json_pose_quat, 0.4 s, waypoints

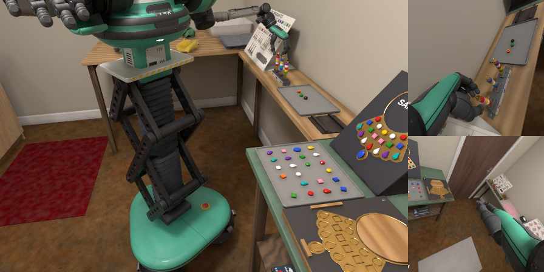R 341 -377 1263, 0 0 -100, 100 0 0, 30, tips 55 104 74, 27 143 97, 5 153 102, -18 145 97, -40 123 85. L 59 726 919, -1 0 -100, -96 -27 1, 25, tips 14 -26 124, 21 -67 125, 4 -67 125, -13 -66 122, -28 -69 109. Base. Camera 799 -507 1334, -62 57 -55, 70 72 -4
{"right": {"position": [0.341, -0.377, 1.263], "rotation": [0.002, -0.707, -0.707, -0.001], "gripper": 0.030, "thumb": [0.055, 0.104, 0.074], "index": [0.027, 0.143, 0.097], "middle": [0.005, 0.153, 0.102], "ring": [-0.018, 0.145, 0.097], "little": [-0.040, 0.123, 0.085]}, "left": {"position": [0.059, 0.726, 0.919], "rotation": [0.003, 0.797, -0.605, -0.002], "gripper": 0.025, "thumb": [0.014, -0.026, 0.124], "index": [0.021, -0.067, 0.125], "middle": [0.004, -0.067, 0.125], "ring": [-0.013, -0.066, 0.122], "little": [-0.028, -0.069, 0.109]}, "base": [0.000, 0.000, 0.000]}

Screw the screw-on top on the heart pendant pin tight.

{"right": {"position": [0.342, -0.377, 1.263], "rotation": [0.000, -0.707, -0.707, 0.000], "gripper": 0.029, "middle": [0.005, 0.153, 0.101], "ring": [-0.018, 0.144, 0.098]}, "left": {"position": [0.057, 0.725, 0.920], "rotation": [0.001, 0.927, -0.374, -0.003], "gripper": 0.015, "thumb": [0.015, -0.033, 0.124], "index": [0.021, -0.063, 0.125], "middle": [0.004, -0.061, 0.125], "ring": [-0.013, -0.060, 0.122], "little": [-0.028, -0.061, 0.109]}}
